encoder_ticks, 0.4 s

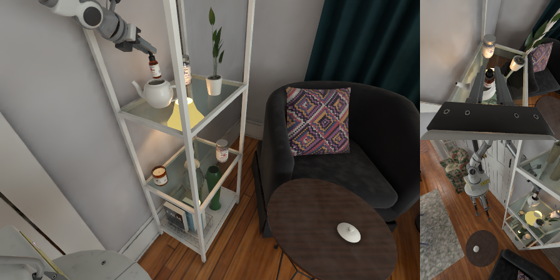R joints -75 41 -55 98 -115 -5 -33, 618 339 1144, 82 16 -54, 22 -97 6, 20. Torso joints 343. Camera 113 -212 1304, 67 43 -61, 52 -85 -4
1195,2517,1427,3158,740,1991,1678,20,343

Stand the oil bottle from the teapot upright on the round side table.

1158,2483,1417,3221,734,2041,1663,0,343
